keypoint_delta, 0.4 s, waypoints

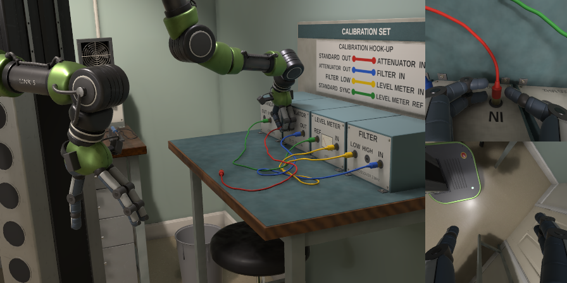R -207 329 805, 20 97 -10, 87 -23 -44, 126, tips 0 -75 146, 12 74 147, -12 74 147. L 215 364 1580, 3 100 1, -29 0 96, 24, tips 0 21 130, 12 -20 131, -12 -20 130. Base. Camera 1257, -1 24 97, 100 5 0

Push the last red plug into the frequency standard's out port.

R500500500i500500500m500500500 L458466464488500504511500504t500501499i500499500m500499500
